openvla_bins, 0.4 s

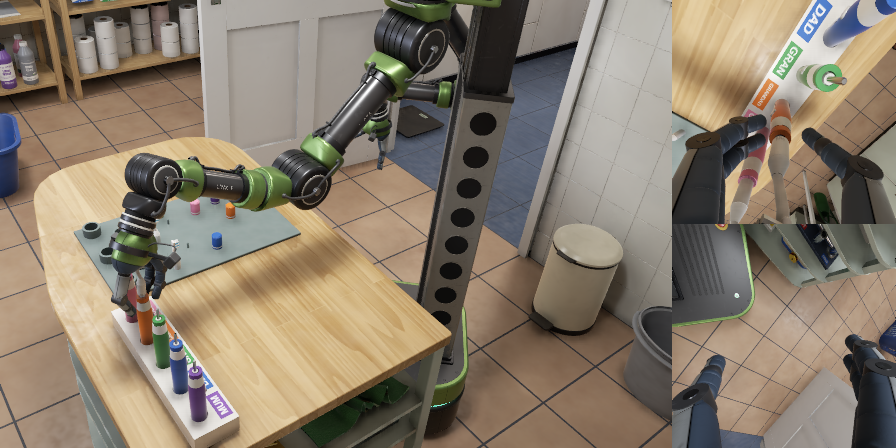R 74 -215 2071, -42 70 57, -90 -41 -16, 126, tips 0 -75 146, 12 74 147, -12 74 147. L -354 136 1196, -7 81 58, -40 51 -76, 39, tips 0 28 146, 12 -27 147, -12 -27 146. Base. Camera 1806, 6 -80 -59

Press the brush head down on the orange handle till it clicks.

128 128 128 128 128 128 255 128 128 128 128 128 128 128 128 128 129 128 129 128 128 128 77 128 128 128 128 128 128 128 128 128 128 128 128
